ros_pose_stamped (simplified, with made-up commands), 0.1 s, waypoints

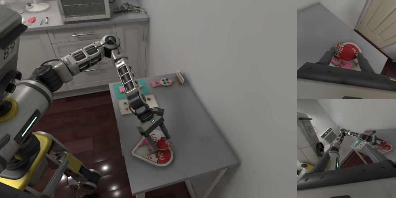R 279 -147 442, 2 98 -18, 92 -9 -39, 110. L 525 161 73, 59 -40 -71, -56 -83 0, 70. Base. Camera 521 -296 790, -9 70 -71, 99 16 3
right_pose: {position: {x: 0.2793, y: -0.1468, z: 0.4422}, orientation: {x: -0.647, y: -0.416, z: -0.354, w: 0.532}}
right_gripper: {position: 0.1100}
left_pose: {position: {x: 0.5252, y: 0.1607, z: 0.0729}, orientation: {x: 0.884, y: -0.268, z: 0.366, w: 0.113}}
left_gripper: {position: 0.0702}
base: {forward: 0.0000, left: 0.0000, turn_left: 0.000}

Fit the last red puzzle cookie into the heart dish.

right_pose: {position: {x: 0.2794, y: -0.1467, z: 0.4416}, orientation: {x: -0.647, y: -0.416, z: -0.354, w: 0.532}}
left_pose: {position: {x: 0.4853, y: 0.1553, z: 0.0634}, orientation: {x: 0.858, y: -0.344, z: 0.354, w: 0.144}}
left_gripper: {position: 0.0684}
